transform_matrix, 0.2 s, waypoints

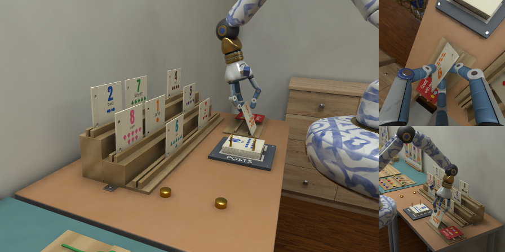R 416 -187 90, -33 -1 -94, 94 0 -33, 26, tips 0 -22 146, 18 10 147, -18 11 147. Base. Camera 277 701 301, 34 -89 -31, -93 -37 5
matrix: -0.002 0.942 -0.334 0.416 1.000 -0.001 -0.009 -0.187 -0.009 -0.334 -0.942 0.090; gripper: 0.026; thumb: 0.000 -0.022 0.146; index: 0.018 0.010 0.147; middle: -0.018 0.011 0.147
base: 0.000 0.000 0.000

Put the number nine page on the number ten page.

matrix: -0.003 0.943 -0.334 0.432 1.000 0.000 -0.009 -0.186 -0.009 -0.334 -0.942 0.074; gripper: 0.033; thumb: 0.000 -0.026 0.146; index: 0.021 0.012 0.147; middle: -0.022 0.013 0.147
